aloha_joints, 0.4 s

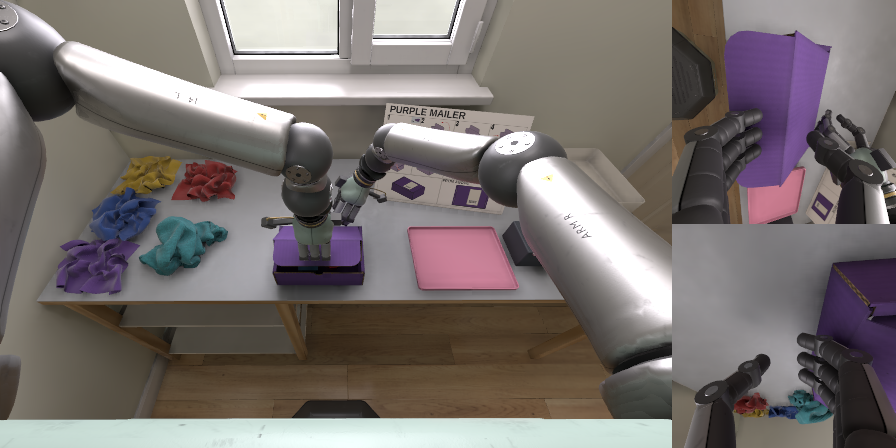R joints 84 6 -122 46 -38 35 -34, 680 -2 831, 0 46 -89, -100 -1 -1, 30, tips 0 -25 145, 23 23 147, 0 23 147, -23 23 147. L joints 107 15 -115 114 -67 -11 7, 503 43 948, 30 0 -95, 95 0 30, 49, tips 0 35 145, 23 -32 147, 0 -32 147, -23 -33 146. Torso joints 761. Base. Head 0 52. Camera 131 0 1480, 61 0 -79, 0 -100 0
[1.871, 0.261, -2.010, 1.986, -1.169, -0.183, 0.123, 0.39, 0.000, 0.035, 0.145, 0.023, -0.032, 0.147, 0.000, -0.032, 0.147, -0.023, -0.033, 0.146, 1.471, 0.105, -2.123, 0.798, -0.663, 0.605, -0.597, 0.23, 0.000, -0.025, 0.145, 0.023, 0.023, 0.147, 0.000, 0.023, 0.147, -0.023, 0.023, 0.147, 0.761, 0.000, 0.000, 0.000, -0.001, 0.908]

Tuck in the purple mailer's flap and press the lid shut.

[1.807, 0.249, -2.046, 1.922, -1.127, -0.225, 0.067, 0.40, 0.000, 0.035, 0.145, 0.023, -0.033, 0.147, 0.000, -0.034, 0.146, -0.023, -0.033, 0.147, 1.476, 0.126, -2.111, 0.839, -0.666, 0.581, -0.594, 0.24, 0.000, -0.024, 0.145, 0.023, 0.023, 0.147, 0.000, 0.023, 0.147, -0.023, 0.022, 0.147, 0.761, 0.000, 0.000, 0.000, -0.003, 0.906]
